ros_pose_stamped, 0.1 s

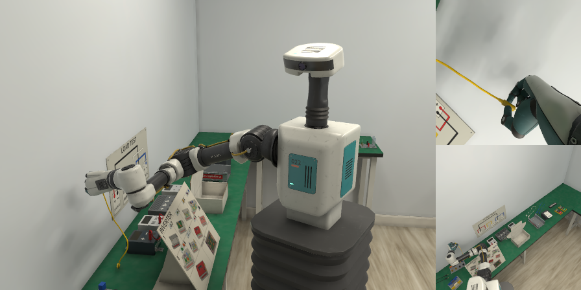R 299 -646 397, -56 -81 -16, 82 -52 -26, 0, tips 17 35 106, 19 55 108, 7 45 63, -10 43 56, -22 42 51. Base. Camera 1063 455 920, -76 -58 -30, -61 80 -1
pose: {position: {x: 0.2990, y: -0.6458, z: 0.3972}, orientation: {x: 0.625, y: 0.438, z: -0.607, w: 0.221}}
gripper: {position: 0.0000}
thumb: {thumb_x: 0.0173, thumb_y: 0.0354, thumb_z: 0.1061}
index: {index_x: 0.0186, index_y: 0.0552, index_z: 0.1083}
middle: {middle_x: 0.0065, middle_y: 0.0446, middle_z: 0.0632}
ring: {ring_x: -0.0101, ring_y: 0.0430, ring_z: 0.0561}
little: {little_x: -0.0221, little_y: 0.0415, little_z: 0.0513}
base: {forward: 0.0000, left: 0.0000, turn_left: 0.000}

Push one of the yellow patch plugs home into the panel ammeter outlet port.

pose: {position: {x: 0.3006, y: -0.6463, z: 0.4330}, orientation: {x: 0.618, y: 0.400, z: -0.624, w: 0.261}}
gripper: {position: 0.0001}
thumb: {thumb_x: 0.0199, thumb_y: 0.0504, thumb_z: 0.0978}
index: {index_x: 0.0221, index_y: 0.0406, index_z: 0.0990}
middle: {middle_x: 0.0065, middle_y: 0.0446, middle_z: 0.0638}
ring: {ring_x: -0.0102, ring_y: 0.0432, ring_z: 0.0558}
little: {little_x: -0.0219, little_y: 0.0415, little_z: 0.0514}
base: {forward: -0.0002, left: -0.0001, turn_left: 0.000}
